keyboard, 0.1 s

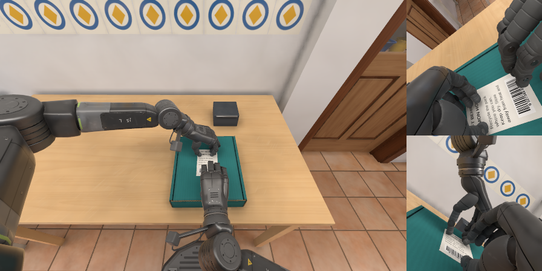R 12 472 249, -2 68 73, -3 -73 68, 23, tips 15 27 124, 21 65 125, 4 64 125, -13 65 121, -28 67 109. L 9 492 348, 3 100 0, -99 3 -13, 30, tips 15 -24 124, 21 -69 125, 4 -70 126, -13 -70 122, -27 -72 109. Base. Head 0 46. Camera 573, 0 75 66, 100 0 0

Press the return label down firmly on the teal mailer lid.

R> r2 s6 x1
